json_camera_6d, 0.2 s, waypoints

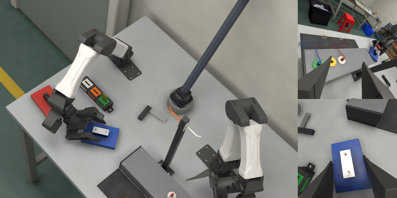R -179 120 1851, 51 55 67, -20 83 -52, 75. L 144 315 1692, -96 17 22, -15 -98 11, 75. Camera 1709, 14 -51 -85
{"right": {"position": [-0.179, 0.120, 1.851], "rotation": [0.838, -0.129, -0.530, -0.203, 0.828, -0.523], "gripper": 0.075}, "left": {"position": [0.144, 0.315, 1.692], "rotation": [-0.234, -0.073, -0.969, -0.146, -0.983, 0.109], "gripper": 0.075}}

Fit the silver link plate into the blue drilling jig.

{"right": {"position": [-0.179, 0.117, 1.846], "rotation": [0.842, -0.133, -0.522, -0.202, 0.821, -0.534], "gripper": 0.075}, "left": {"position": [0.144, 0.315, 1.692], "rotation": [-0.234, -0.073, -0.970, -0.147, -0.983, 0.109], "gripper": 0.075}}
